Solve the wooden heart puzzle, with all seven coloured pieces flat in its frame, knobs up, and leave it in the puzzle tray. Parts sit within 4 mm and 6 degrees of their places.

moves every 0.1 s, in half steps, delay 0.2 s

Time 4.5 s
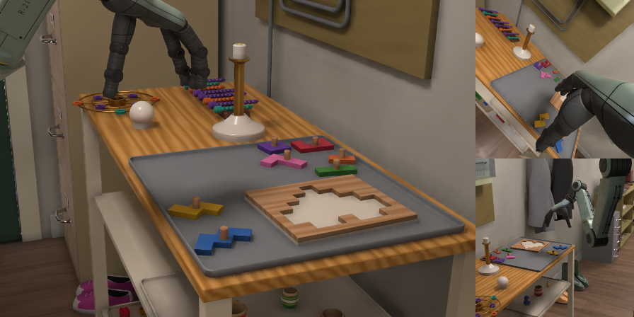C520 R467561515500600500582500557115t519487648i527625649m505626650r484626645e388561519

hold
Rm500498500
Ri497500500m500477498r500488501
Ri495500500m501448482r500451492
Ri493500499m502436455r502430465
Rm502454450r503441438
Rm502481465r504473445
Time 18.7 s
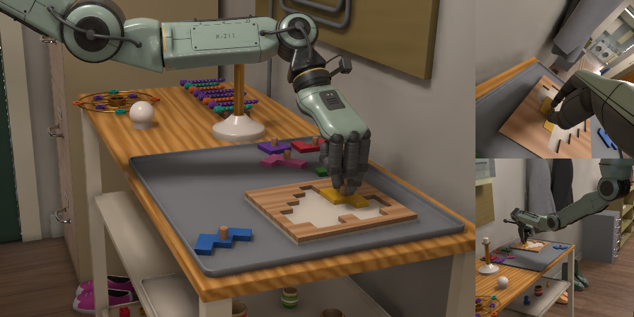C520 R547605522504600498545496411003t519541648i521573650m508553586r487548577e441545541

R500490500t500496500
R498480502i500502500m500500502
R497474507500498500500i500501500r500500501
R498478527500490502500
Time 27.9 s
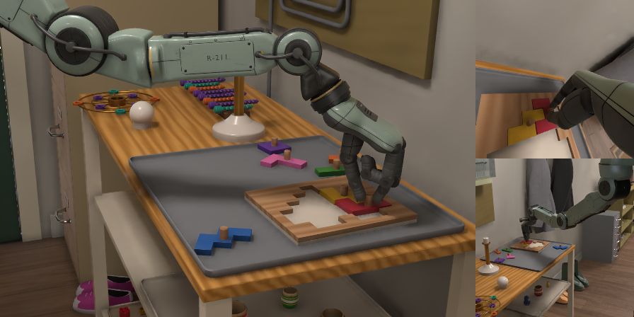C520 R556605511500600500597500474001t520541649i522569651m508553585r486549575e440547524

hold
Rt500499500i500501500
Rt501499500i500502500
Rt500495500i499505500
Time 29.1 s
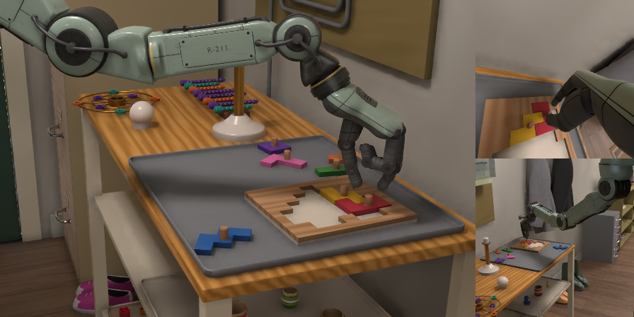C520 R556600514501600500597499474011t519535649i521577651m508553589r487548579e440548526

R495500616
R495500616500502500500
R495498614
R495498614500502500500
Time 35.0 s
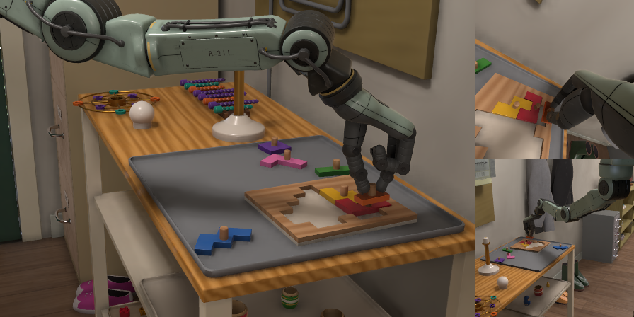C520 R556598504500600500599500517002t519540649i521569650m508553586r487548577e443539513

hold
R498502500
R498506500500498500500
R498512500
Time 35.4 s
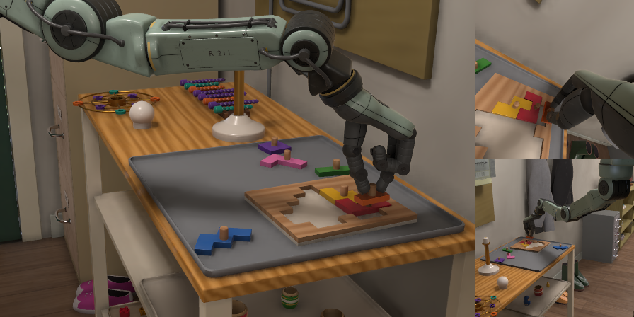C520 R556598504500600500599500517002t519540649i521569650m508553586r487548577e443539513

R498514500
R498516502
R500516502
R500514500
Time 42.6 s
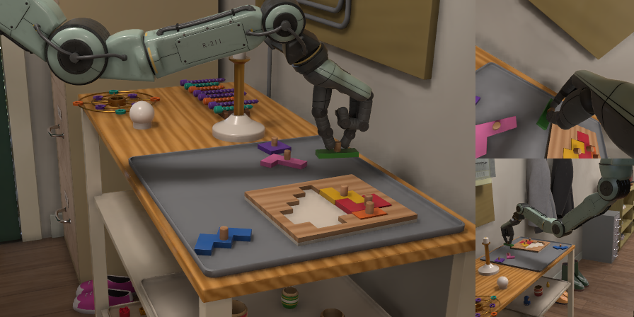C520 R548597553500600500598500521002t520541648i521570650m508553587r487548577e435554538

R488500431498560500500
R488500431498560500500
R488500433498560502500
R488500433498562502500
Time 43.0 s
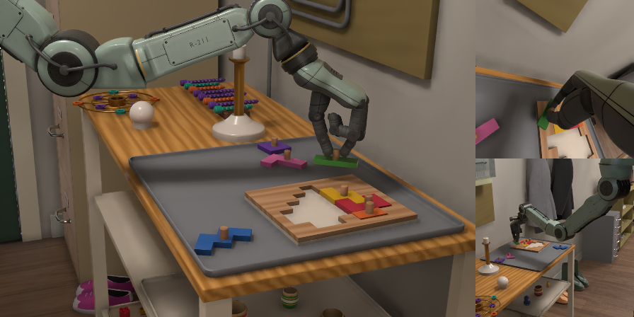C520 R545596539501600501597500477002t520541648i521570650m508553587r487548577e431559537

R488500431498562500500
R488500431498560500500
R488500435498558500500
R490502445498548500500
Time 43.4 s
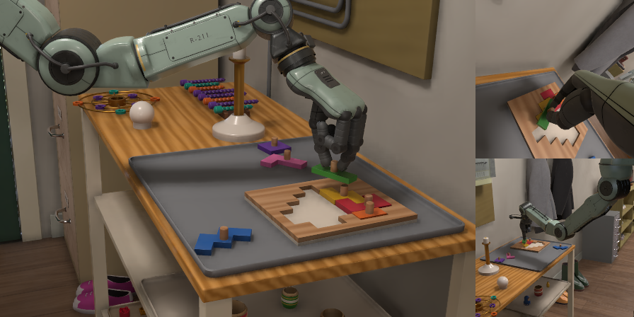C520 R543596523501600501576500435002t520541648i521570650m508553587r487548577e432558537

R492504459498538502500
R496506474498522502500
R499506490500508500500
R498506498
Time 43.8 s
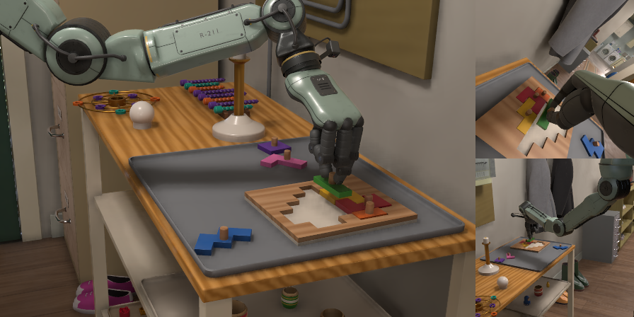C520 R541596512500600500550500414002t520541648i521570650m508553587r487548577e436553535

R500502500498500500500
hold
hold
hold
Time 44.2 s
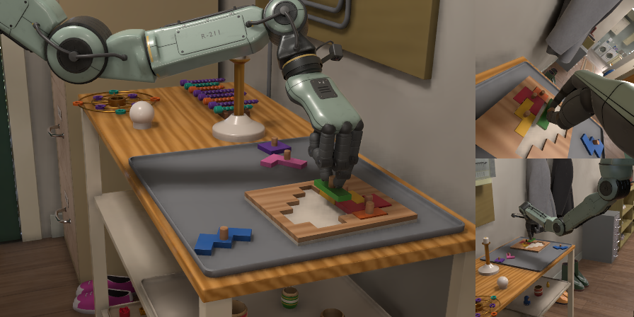C520 R540598511500600500549500413002t520541648i521570650m508553587r487548577e436553535

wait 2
R500504502
R498508502
R498512502
R498514502
R500516502
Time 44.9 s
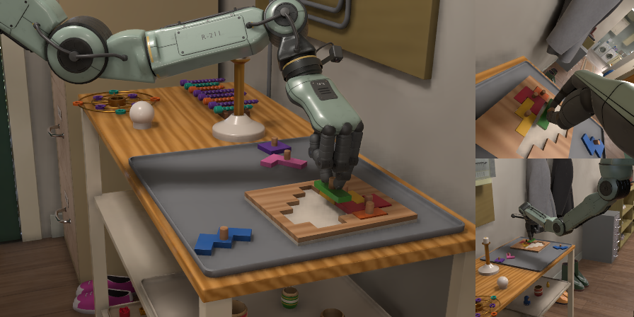C520 R540599512500600500549500413002t520541648i521570650m508553587r487548577e436553535

R500516502
R500514500
R500512500
R500510500
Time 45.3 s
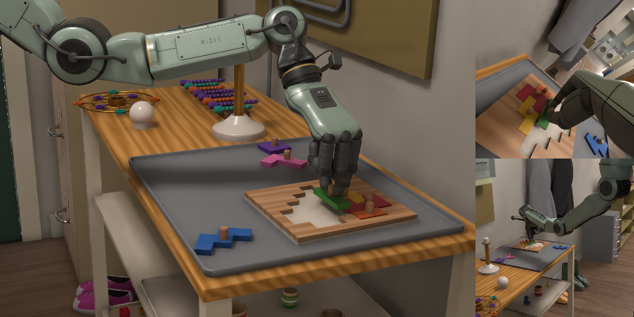C520 R540602512500600500549500413002t520541648i521570650m508553587r487548577e436553535

R500508500
R502506500500502500500
R504506499
R502504500
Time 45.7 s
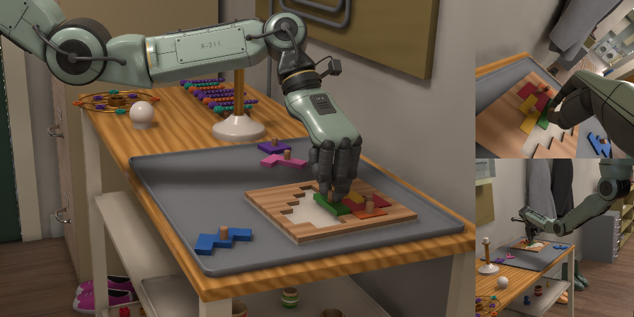C520 R540604512500600500549500413002t520541648i521570650m508553587r487548577e436553535

R500502498
hold
R500500500
hold
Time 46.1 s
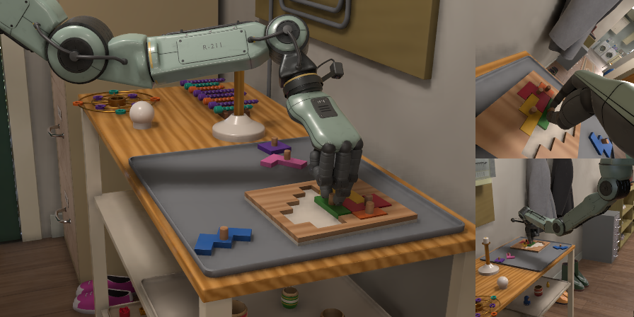C520 R541605512500600500548500412002t520541648i521570650m508553587r487548577e436553535

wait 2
Rt500501500i500499500
R500498500t501500500i500499500
Rt500499500i500501500
Rt500499500
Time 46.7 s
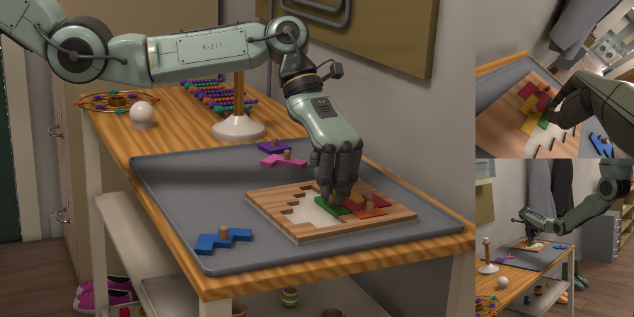C520 R541606512500600500548500412002t520540649i521570651m508553587r487548577e436552535

Rt500499500i500502500
Rt500498500
R500498500t500495500i499506500m500500501r500500501
R500494500t500497500m500500502
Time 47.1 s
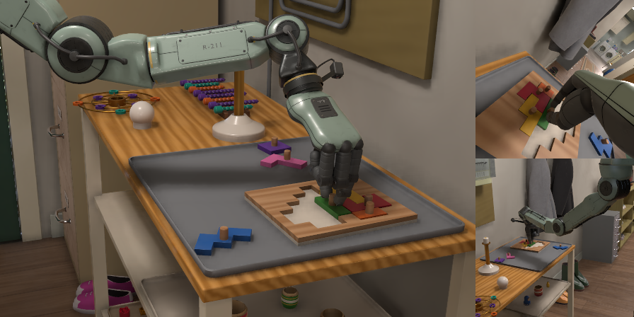C520 R541605512500600500548500412004t520539649i521571650m508553587r487548577e436552535

R500490500r500500502
R498480502
R497472509500496500500m500500501
R492476529500484500500
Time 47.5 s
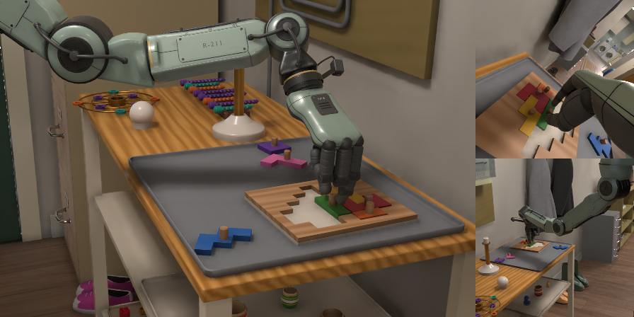C520 R541604512500600500548500412010t519536649i521577650m508553589r487548579e436552535

R488486552500470500500
R481496576500458500500
R476500595500448502500
R473500601500442502500
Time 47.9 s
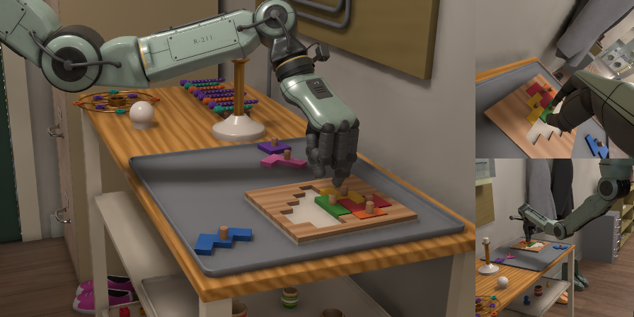C520 R539599520501600500562499422010t520536649i521577650m508553589r487548579e433557537

R473500603502440500500
R473502603502442500500
R473500605502442500500
R473500605502440500500
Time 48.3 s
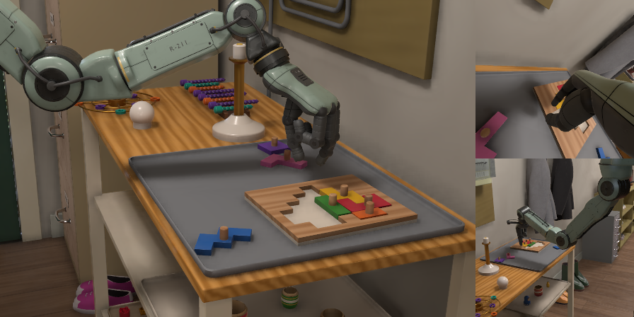C520 R533599543500600499590500456010t520536649i521577650m508553589r487548579e423566542

R475500603502440502500
R475500603502440502500
R475500603502442500500
R474502599502444500500
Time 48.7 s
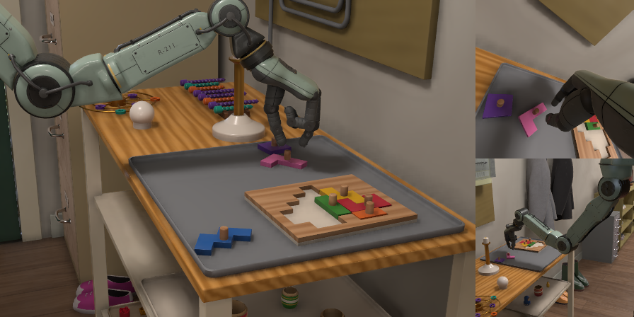C520 R527599566500600499600500500010t520536649i521577650m508553589r487548579e417571546

R477504590502450502500
R484508567502462502500
R492508540502476500500
R497508519
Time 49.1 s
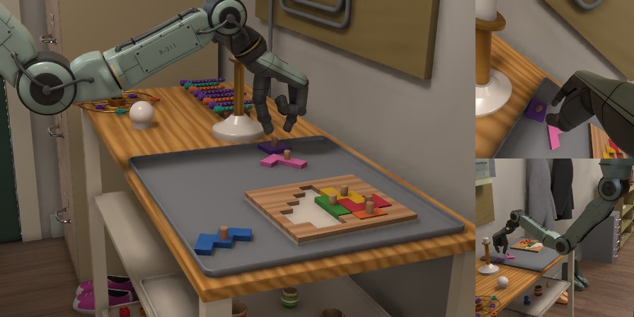C520 R522600587500600499592500539010t520536649i521577650m508553589r487548579e417570550

hold
R500502500500500502500
hold
hold
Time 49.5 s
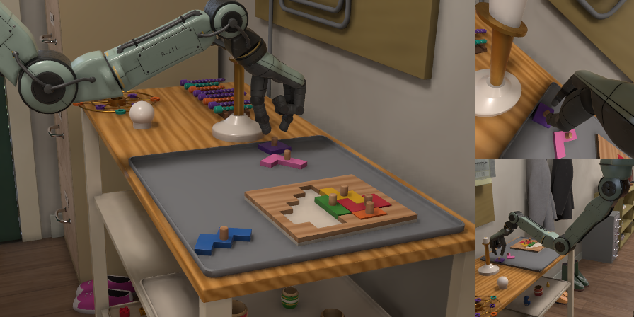C520 R521601590500600500589500546010t520536649i521577650m508553589r487548579e417570551

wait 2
R500502500
R500506500
R500512500
R500518500
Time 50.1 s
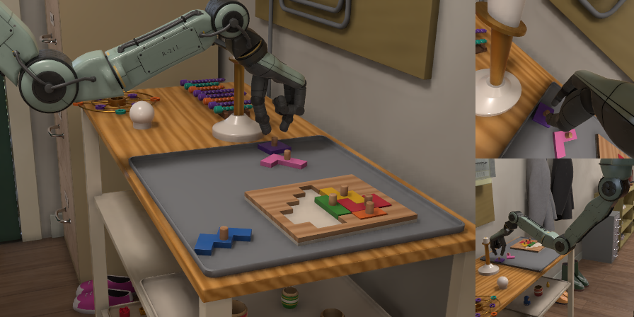C520 R521601590500600500589500546010t520536649i521577650m508553589r487548579e417570551

R500522500
R500520500t500502500i501497500
R500514500t500505500i501494500
R500508500i501494500
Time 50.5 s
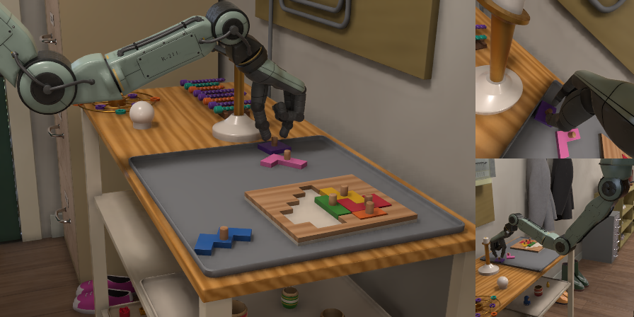C520 R521605590500600500589500546010t520536649i521577650m508553589r487548579e417570551

Rt500505500i501494500
Rt500504500i501494500
Rt499500500i500497500
Rt500501499i500497498m500500499r500500499
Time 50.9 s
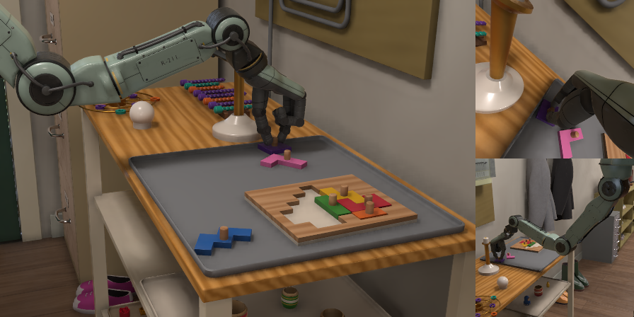C520 R521607590500600500589500546002t520540649i522571651m508553589r487548579e416571550

Rm500500498r500500498
Ri500499499
Rm500500498
hold
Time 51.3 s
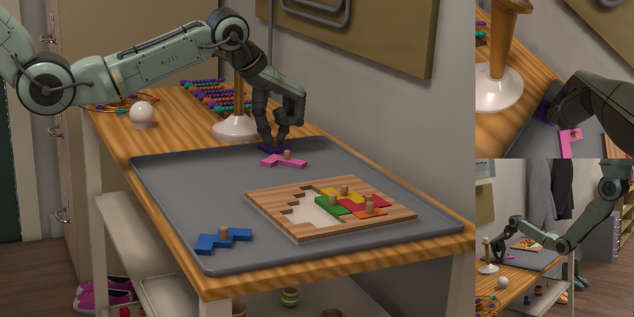C520 R521607590500600500589500546002t519540649i522569650m508553588r487548578e416571550

hold
R500494500
R500488500
R500472500
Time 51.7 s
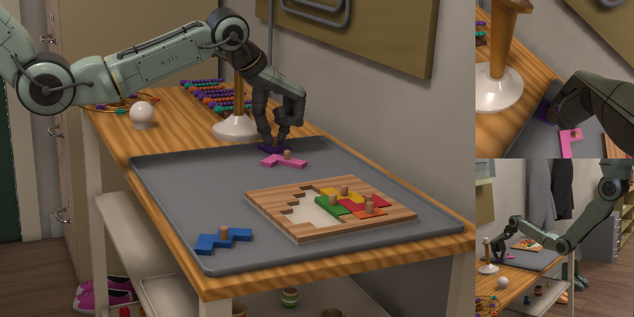C520 R521607590500600500589500546002t519540648i521570650m508553587r487548577e416571550

R499460496
R503456479
R508462460500502500500
R513476435
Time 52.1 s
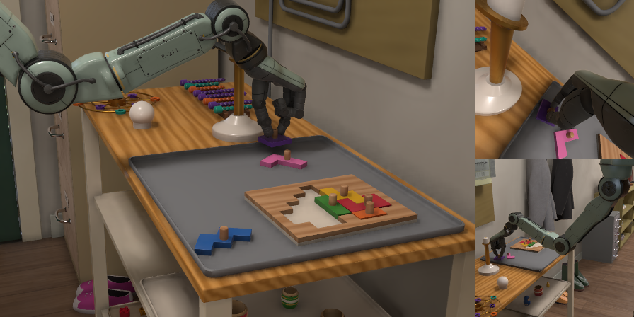C520 R521602590500600500589500546002t519540648i521570650m508553587r487548577e417570551

R515492413500504500500
R516498403500506500500
R515500399
R517500398500504500500
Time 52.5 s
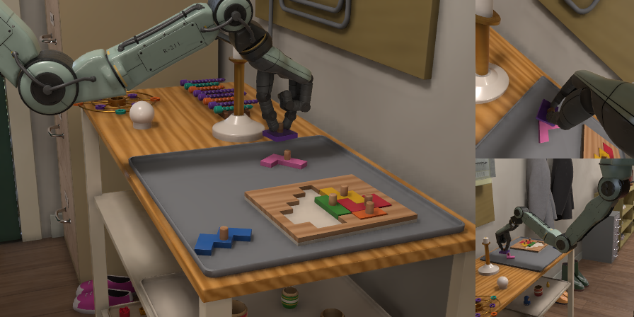C520 R524596576500600500590500544002t519540648i521570650m508553587r487548577e419569545

R517500398500506500500
R517500400500506500500
R517500398
R517498398498504500500
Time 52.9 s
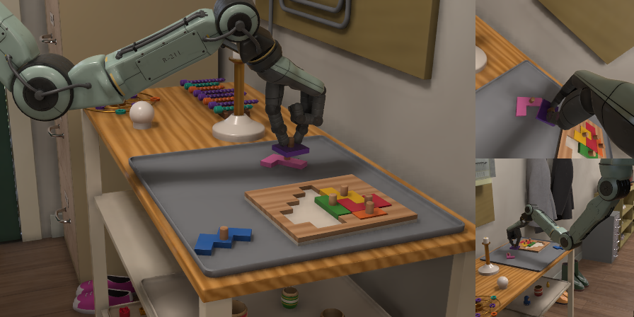C520 R527596554500600500591499541002t519540648i521570650m508553587r487548577e421569535

R517498398498506500500
R517500400500506500500
R517500400500506500500
R515500401
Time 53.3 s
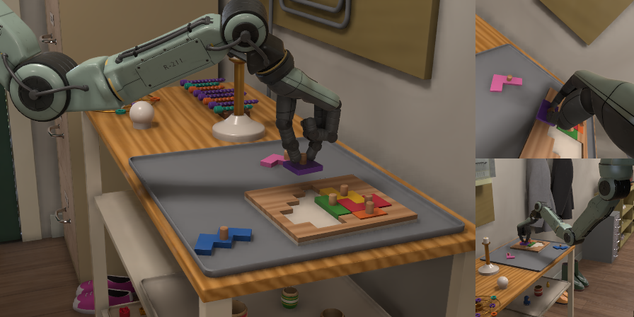C520 R531596531500600500593500537002t519540648i521570650m508553587r487548577e424566525

R516498403498504500500
R514500419
R511502440500504498500
R505504465
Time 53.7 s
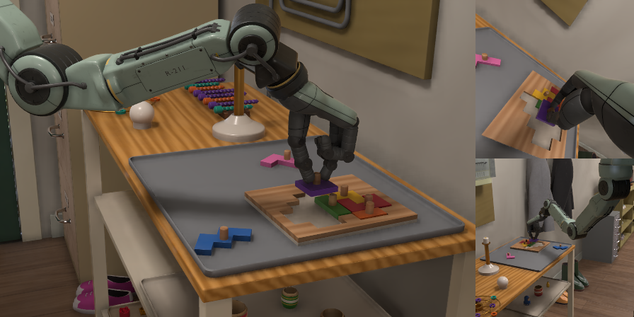C520 R535596509499600500594500534002t519540648i521570650m508553587r487548577e428560515

R500508486
hold
R500502500
hold
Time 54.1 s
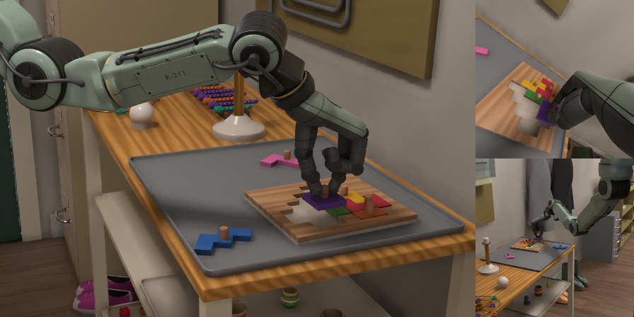C520 R536597499500600500595500533002t519540648i521570650m508553587r487548577e429557510

R500502502
R500500502
hold
hold
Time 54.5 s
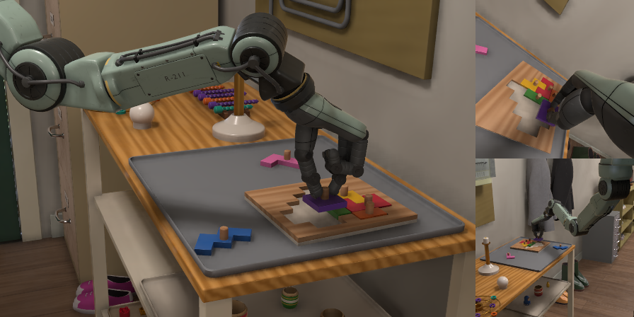C520 R536598500500600500595500533002t519540648i521570650m508553587r487548577e429557510

hold
R500504500
R500508498
R498512498
R498514498
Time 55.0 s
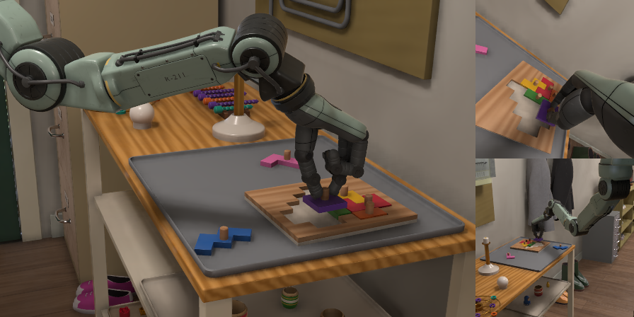C520 R536598500500600500595500533002t519540648i521570650m508553587r487548577e429557510

R498516498
R500516500
R500514500
R500510500
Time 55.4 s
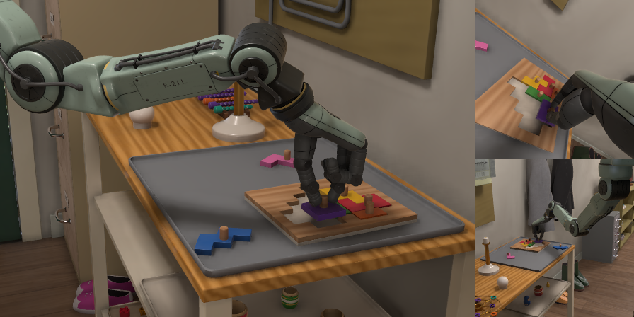C520 R536602499500600500595500533002t519540648i521570650m508553587r487548577e428558510

R500508500
R500508500
R500508500
R502506498
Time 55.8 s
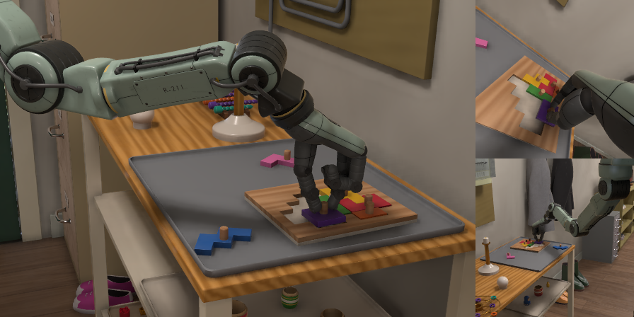C520 R536604499500600500595500533002t519540648i521570650m508553587r487548577e428558510

R502504498
hold
R500502500
hold
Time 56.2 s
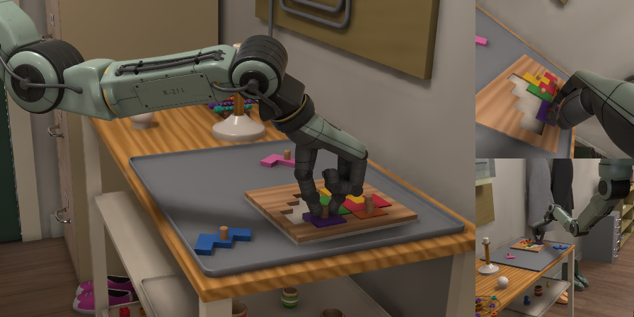C520 R537605499500600500595500533002t519540648i521570650m508553587r487548577e428558510

hold
hold
Rt500501500i500499500
R500498500t500501500i500499500
Rt500499500i500501500
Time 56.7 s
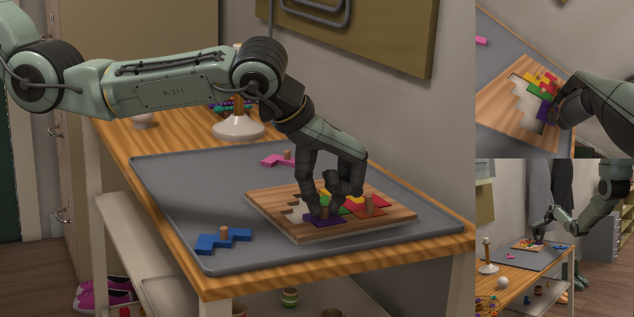C520 R537606499500600500595500533002t519540648i521570650m508553587r487548577e428558510

hold
Rt500498500i500502500
Rt500498500
R498498500t500496500i499506500m500500501
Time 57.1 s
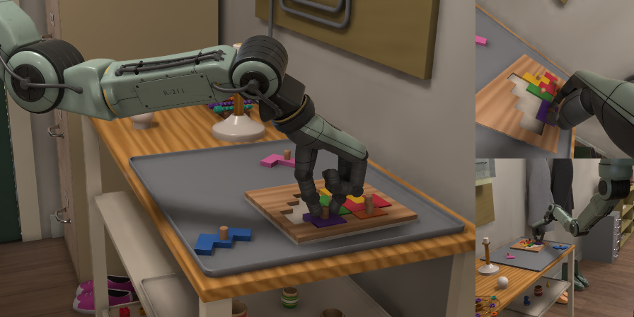C520 R537605499500600500595500533003t519539649i521571650m508553587r487548577e428558510

R498494500t500497500m500500502r500500501
R500490500r500500502
R501480504m499500502
R500472510500502500500
